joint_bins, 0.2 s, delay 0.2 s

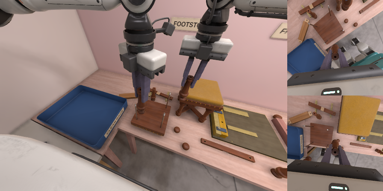R joints 118 11 -105 72 -61 91 -122, 502 -42 1062, 0 0 -100, -2 -100 0, 25. L joints 125 34 -101 111 120 -89 46, 370 114 1062, 0 0 -100, -47 -88 0, 25. Torso joints 342. Base. Camera 147 27 1312, 66 23 -72, 33 -94 0

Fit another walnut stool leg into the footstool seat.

128 127 128 127 128 128 128 0 128 128 128 128 128 128 128 0 128 150 128 131
